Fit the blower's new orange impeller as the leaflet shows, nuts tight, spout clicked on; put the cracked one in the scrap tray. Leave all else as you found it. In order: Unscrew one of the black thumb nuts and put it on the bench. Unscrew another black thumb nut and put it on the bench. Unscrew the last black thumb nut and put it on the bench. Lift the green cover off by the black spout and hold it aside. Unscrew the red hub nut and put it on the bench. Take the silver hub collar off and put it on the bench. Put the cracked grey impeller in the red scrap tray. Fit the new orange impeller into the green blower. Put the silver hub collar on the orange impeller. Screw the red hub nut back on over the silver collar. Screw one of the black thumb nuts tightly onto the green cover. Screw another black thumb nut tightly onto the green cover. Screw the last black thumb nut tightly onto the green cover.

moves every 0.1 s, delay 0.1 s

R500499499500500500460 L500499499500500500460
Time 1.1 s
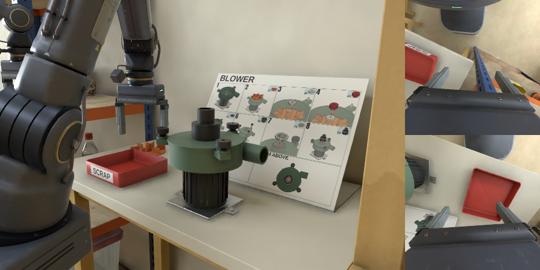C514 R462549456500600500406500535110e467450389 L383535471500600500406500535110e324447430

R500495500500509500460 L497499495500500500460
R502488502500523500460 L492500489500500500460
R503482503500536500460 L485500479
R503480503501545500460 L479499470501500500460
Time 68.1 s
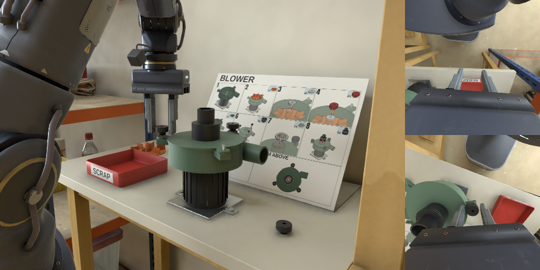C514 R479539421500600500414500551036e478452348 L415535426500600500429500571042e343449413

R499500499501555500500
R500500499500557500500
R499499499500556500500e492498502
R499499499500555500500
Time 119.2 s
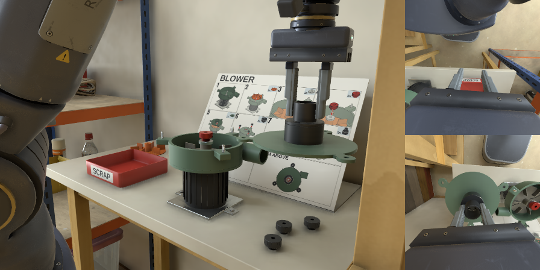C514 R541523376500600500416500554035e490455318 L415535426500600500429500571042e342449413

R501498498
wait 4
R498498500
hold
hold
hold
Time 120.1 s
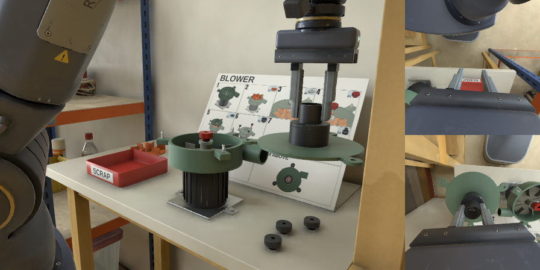C514 R542523376500600500416500554035e490455318 L415535426500600500429500571042e342449413

L501491499500503500500
L507483499500510500500
L521484498500527500500
L534490496500543500500
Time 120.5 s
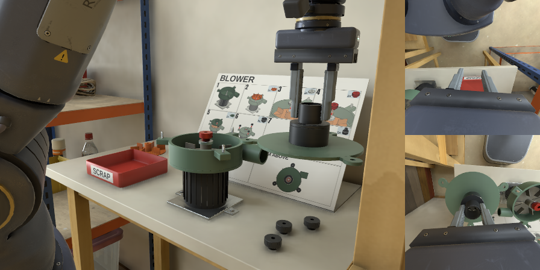C514 R541523376500600500416500554035e490455318 L419530425500600500445500583042e345449415

L541494496500550500500
L543497496500552500500
L543499495500553500500
L542499495500553499500
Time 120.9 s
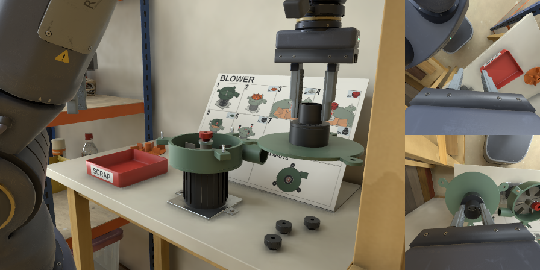C514 R542523376500600500416500554035e490455318 L439529423499600500520500598042e364446423

L541499496500552499500
L542499496500553499500
L542499496500552499500
L542499496500552499500
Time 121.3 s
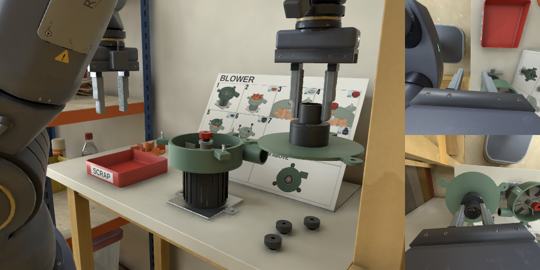C514 R542523376500600500416500554035e490455318 L457528421500600500584501554042e382448429

L542499496500552499500
L541499496501551500500
L541499496501552499500
L541500496500552499500
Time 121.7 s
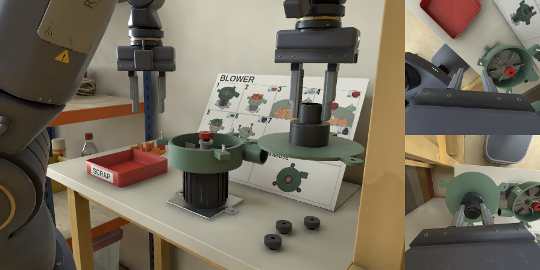C514 R542523376500600500416500554035e490455318 L477528419499600500597501478042e401455435

L541500497500552499500
L542501496500552499500
L540504496500551499500
L537508496500548500500
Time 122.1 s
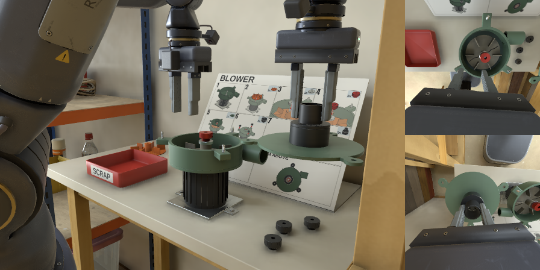C514 R542523376500600500416500554035e490455318 L495529417500600500553500415042e419466436

L523512498500531500500
L508514499500512499500
R497497500 L500509500
hold
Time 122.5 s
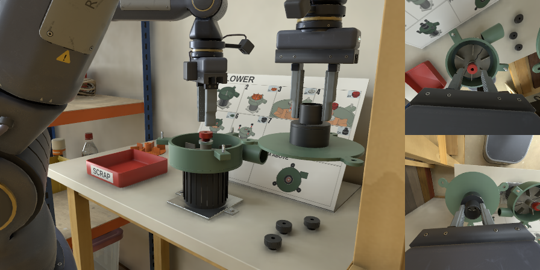C514 R542523376500600500416500554035e489455318 L502534416499600500526500404042e426472436

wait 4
L498499500
hold
hold
L498508501
L498516501
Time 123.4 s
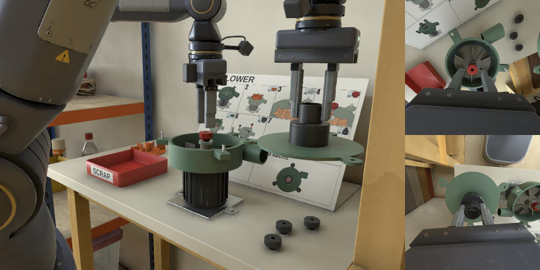C514 R542523376500600500416500554035e489455318 L502535416500600500527500404042e426472437

L498516501501501500500
L499512501501501500460
L498506500500500500460
L498502500500500499460
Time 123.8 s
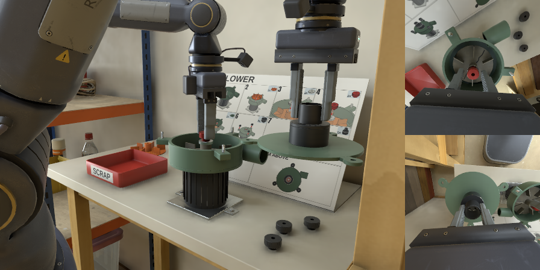C514 R542523376500600500416500554035e489455318 L502541417499600501526501403042e427474438

L499499500500500499500
L499499500500500500463
hold
hold
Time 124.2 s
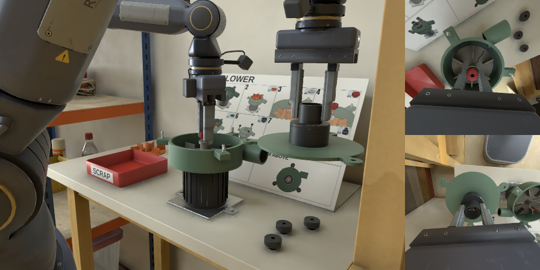C514 R542523376500600500416500554035e489455318 L502542416500600500526500403026e427473438

hold
L498498501500476500500
L498498501500453500500
L499498502500445500500
L499498502500443500500
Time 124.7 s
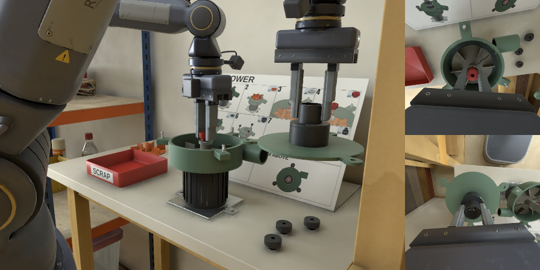C514 R542523376500600500416500554035e489455318 L502542416500600500573500431025e426471435

L499498502501443500500
L498498502501443500500
L498498502501443500500
L498498502501444500500
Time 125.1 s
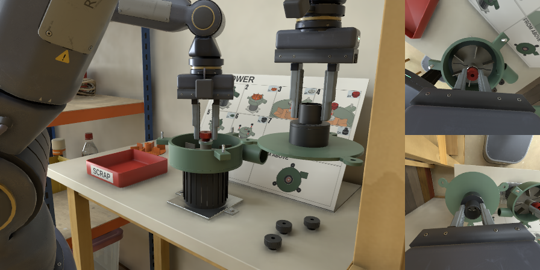C514 R542523376500600500416500554035e489455318 L502542416500600500600500509025e426468430

L498499502500444500500
L498499502500444500500
L498499502501443500500
L498499502501444500500
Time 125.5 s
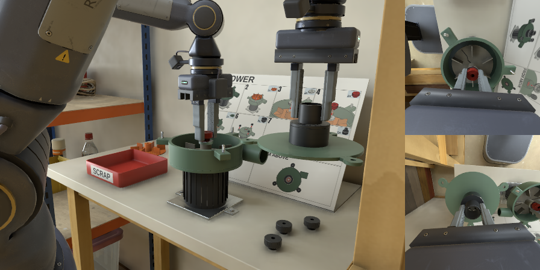C514 R542523376500600500416500554035e489455318 L502541416500600500560500580025e425465424

L498499502500443500500
L498499502500444500500
L498499501500444500500
L498499501500443500500
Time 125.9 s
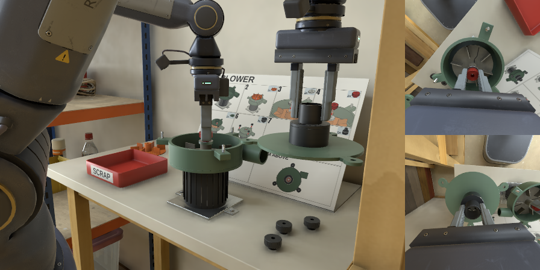C514 R542523376500600500416500554035e489455318 L502541416500600500480500598025e425463418

L498499501500442500500
L498499501500443500500
L498499501500444500500
L498499501500443500500
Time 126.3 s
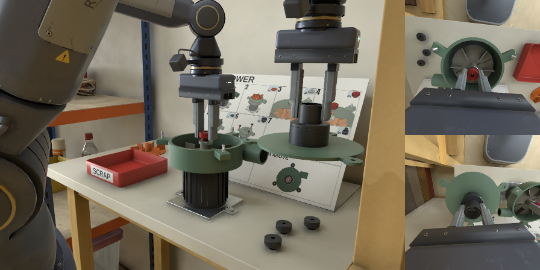C514 R542523376500600500416500554035e489455318 L502541416500600500413500548025e426461412

L498499501500444500500
L498499501500445500500
L498499501500444500500
L498499501500444500500
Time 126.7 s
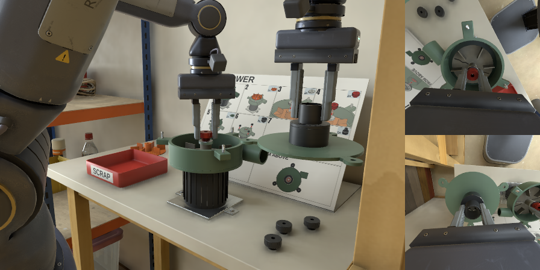C514 R542523376500600500416500554035e489455318 L502541416500600500406500466025e427461405

L498499501500445500500
L498499501500448500511
L498499501500467500500
hold
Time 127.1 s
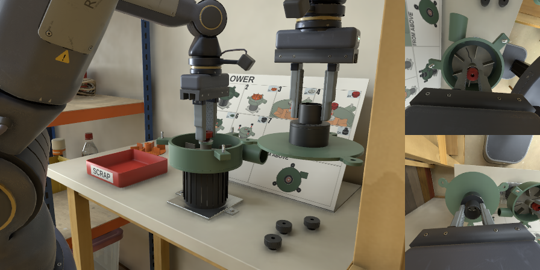C514 R542523376500600500416500554035e489455318 L502541416500600500449500414025e428461399

hold
hold
hold
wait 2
L499499499500523500500
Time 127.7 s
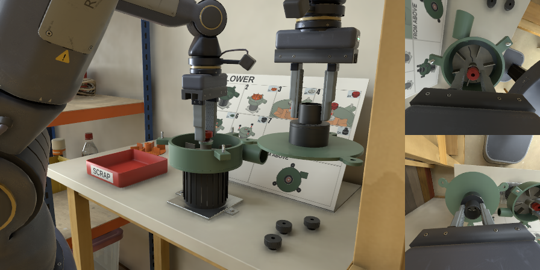C514 R542523376500600500416500554035e489455318 L502541417500600500450500413036e428462399

L500499499500547500500
L499499500500555500500
L499499500500555500500
L499499500500556499500
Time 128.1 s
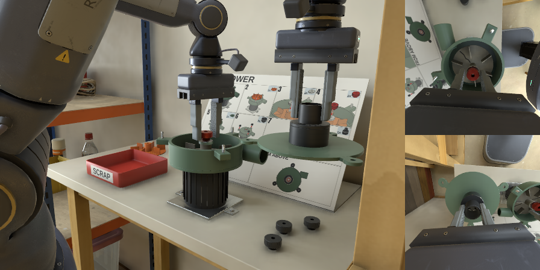C514 R542523376500600500416500554035e489455318 L502541416500600500408500462036e427461405

L498499500500556499500
L498499500500556500500
L499499500500555500500
L499499500500554500500
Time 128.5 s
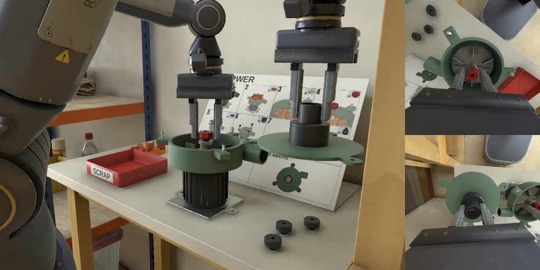C514 R542523376500600500416500554035e489455318 L502541416500600500411500545036e426462412

L498499500501555500500
L498499500501556500500
L499499500500556500500
L499499500500555500500
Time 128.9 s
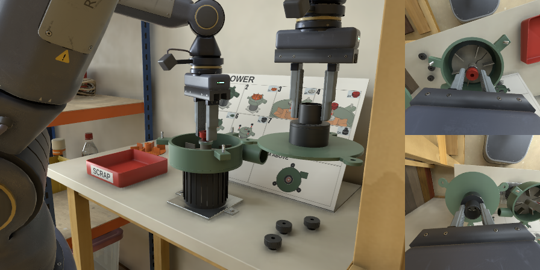C514 R542523376500600500416500554035e489455318 L502541416500600500474500597036e425463419

L498499500500555500500
L498499499500555500500
L499500500500556500500
L499500500500556500500
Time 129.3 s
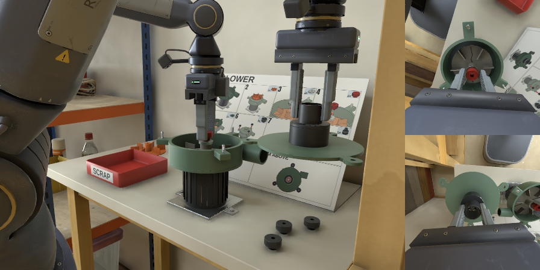C514 R542523376500600500416500554035e489455318 L502541416500600500555500584036e425465425

L498499500501555500500
L498499500501555500500
L499499500500556500500
L499499500500555500500
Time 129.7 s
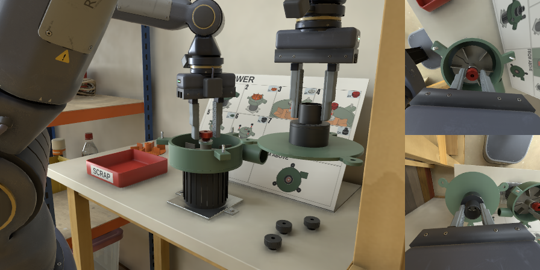C514 R542523376500600500416500554035e489455318 L502541417500600500599500514036e426468430

L498500500500556500500
L498500499500556500500
L499499500500555500500
L499499500500555500500
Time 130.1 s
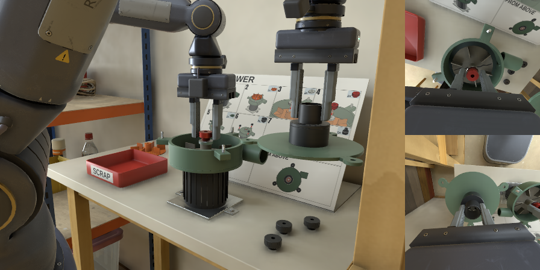C514 R542523376500600500416500554035e489455318 L502541416500600500577500436036e426471435

L499499500500552500464
L498499500500533500500
hold
hold
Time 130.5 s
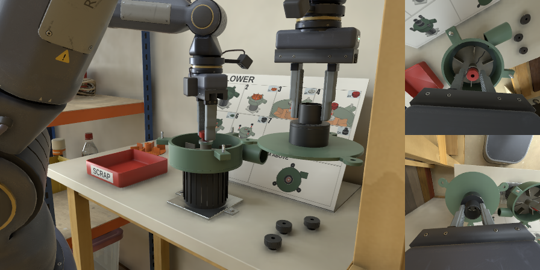C514 R542523376500600500416500554035e489455318 L502541417500600500526500404036e427473437

L499499499500500499500
hold
hold
hold
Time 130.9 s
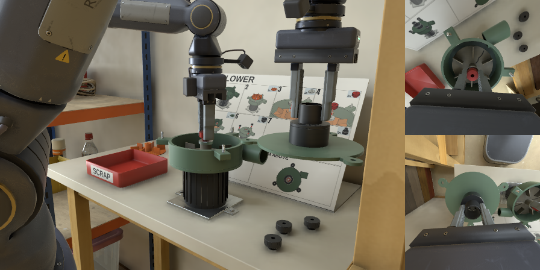C514 R542523376500600500416500554035e489455318 L502541416500600500526500404025e427473437

L499499500500477500500
L499499500500453500500e500496494
L499499500500445500500
L499499500500444500500
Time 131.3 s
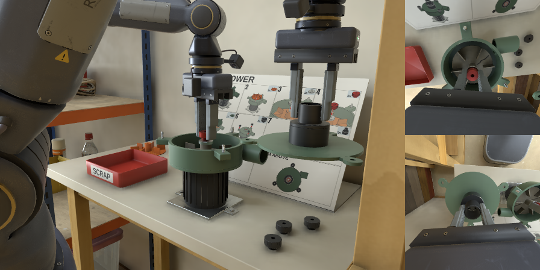C514 R541523376500600500416500554035e489455318 L502541416500600500574500432025e426471435

L499499500500445500500
L499499500500444500500
L499499500500445500500
L499499500500445500500
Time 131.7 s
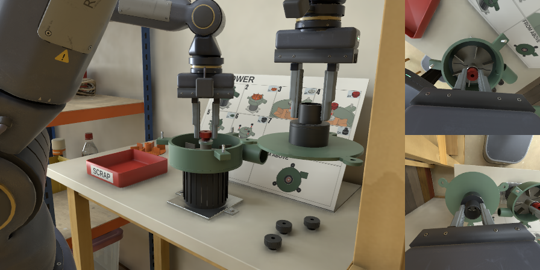C514 R542523376500600500416500554035e489455318 L502541416500600500600500509025e426468430

L499499500500444500500
L499499500500444500500
L499499500500445500500
L500499500500445500500
